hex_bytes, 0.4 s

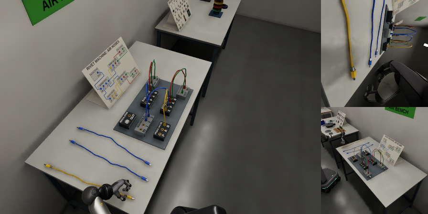R -107 1053 372, 67 71 -21, 29 0 96, 15, tips 14 20 91, 14 59 92, 5 36 62, -8 34 55. Base. Camera 1118, 3 76 65, 100 -4 0

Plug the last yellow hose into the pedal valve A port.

9718099848197FE813D04800800800800800800800800800800800800800800800
